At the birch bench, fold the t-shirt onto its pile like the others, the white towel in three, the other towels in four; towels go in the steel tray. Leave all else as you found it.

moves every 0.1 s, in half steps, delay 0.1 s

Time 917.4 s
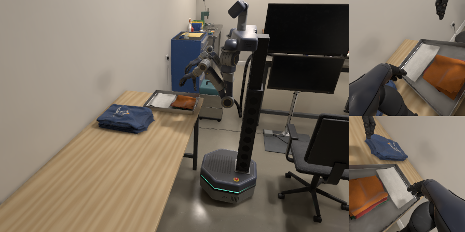C529 R539673749484599495406483470096t515487623i521606624m504606625r487607622l472604602e615686744 L527673675492599506578510439096t515512623i521394624m504394625r487393621l472397603e594686642

hold
hold
hold
hold
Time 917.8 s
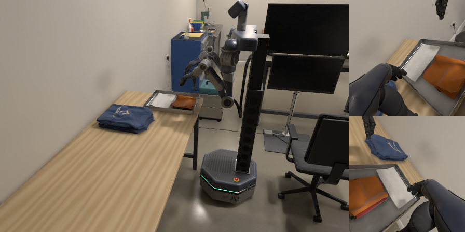C529 R539673749484599495406483470096t515487623i521606624m504606625r487607622l472604602e615686744 L527673675492599506578510439096t515512623i521394624m504394625r487393621l472397603e594686642

hold
hold
hold
hold
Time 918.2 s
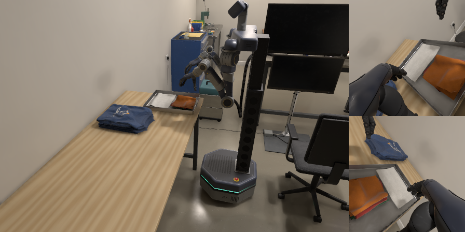C529 R539673749484599495406483470096t515487623i521606624m504606625r487607622l472604602e615686744 L527673675492599506578510439096t515512623i521394624m504394625r487393621l472397603e594686642

done
